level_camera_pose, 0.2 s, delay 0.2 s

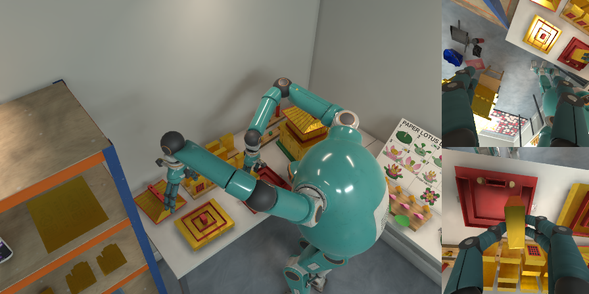R 76 1352 1159, -1 100 0, -69 -1 -72, 25, tips 0 -21 145, 12 21 146, -12 21 146. L -182 994 780, 0 100 0, 53 0 85, 126, tips 0 75 145, 12 -74 147, -12 -74 147. Base. Camera 2268, -4 71 71, 100 5 0
R519838540499600500431499428025t500500500i500500500m500500500 L454749445500600500553500585126t500500500i500500500m500500500 B500500500

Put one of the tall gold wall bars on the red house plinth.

R516840531499600500420499440010t500507498i500495498m500495498 L455748445
